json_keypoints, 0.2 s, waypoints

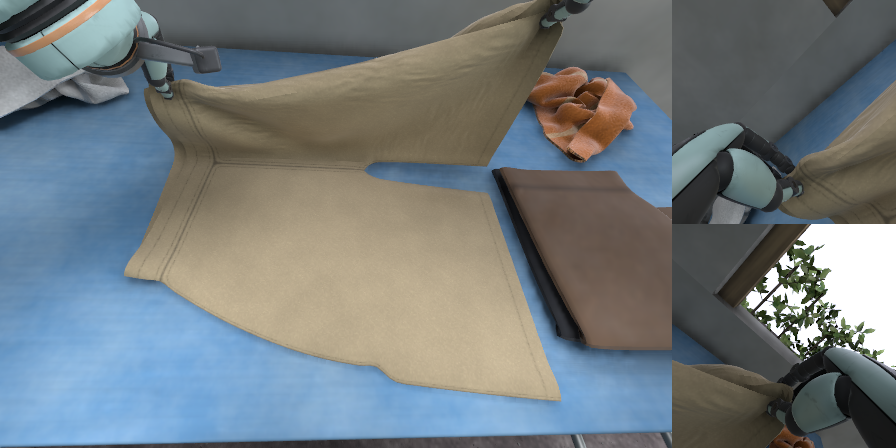R 576 -309 1032, 37 -8 -93, 87 -32 37, 0, tips 14 37 102, 18 50 105, 2 45 103. L 647 100 929, 26 3 -97, -96 -9 -26, 0, tips 14 -34 104, 18 -48 106, 1 -45 105. Base. Head -11 34. Camera 264 -19 1165, 55 -16 -82, -19 -98 7
{"right": {"points": [531.3, -299.3, 1143.5, 566.8, -305.8, 1028.6, 584.2, -312.1, 1036.1], "thumb": [14.4, 37.3, 102.2], "index": [18.4, 49.6, 105.1], "middle": [2.5, 44.5, 103.4]}, "left": {"points": [615.8, 97.3, 1045.3, 637.2, 99.6, 926.8, 656.7, 101.4, 932.1], "thumb": [13.9, -33.8, 103.9], "index": [17.6, -48.5, 106.1], "middle": [0.6, -44.9, 104.9]}, "base": [0.0, 0.0, 0.000], "head": [-0.200, 0.601]}

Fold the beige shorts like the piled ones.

{"right": {"points": [532.6, -299.5, 1143.9, 566.4, -305.6, 1028.4, 583.9, -312.0, 1035.6], "thumb": [18.8, 69.9, 79.6], "index": [15.6, 23.0, 90.7], "middle": [3.6, 35.3, 98.1]}, "left": {"points": [616.4, 98.2, 1044.9, 636.7, 99.9, 926.3, 656.0, 101.7, 931.3], "thumb": [19.7, -72.5, 77.7], "index": [15.7, -18.3, 88.8], "middle": [4.7, -32.1, 97.5]}, "base": [0.9, -0.2, 0.000], "head": [-0.198, 0.602]}
